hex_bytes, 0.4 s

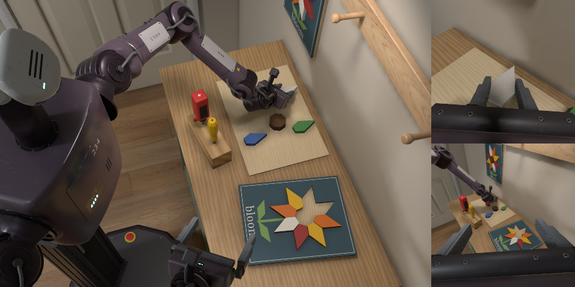R -21 853 312, 37 39 84, 93 -14 -35, 110. L 192 1279 986, 53 57 62, 76 0 -65, 41. Base. Camera 1340, -3 86 52, 100 4 0

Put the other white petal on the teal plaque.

7FD8027FC8008008000007AAB12527800800800B88800800800
